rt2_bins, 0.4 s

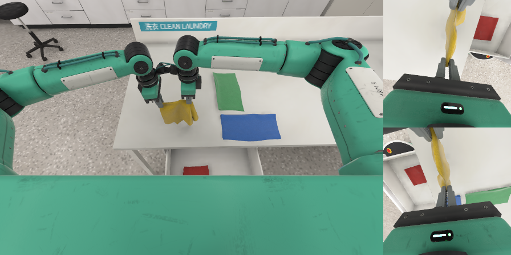R 531 12 996, 1 -1 -100, 100 1 1, 3. L 525 126 982, 1 -13 -99, -100 -2 -1, 10. Base. Head 0 60. Camera 123 1 1492, 50 0 -87, 0 -100 0

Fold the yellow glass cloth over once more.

0 158 143 121 135 131 128 255 159 143 129 146 132 128 242 128 128 128 128 128
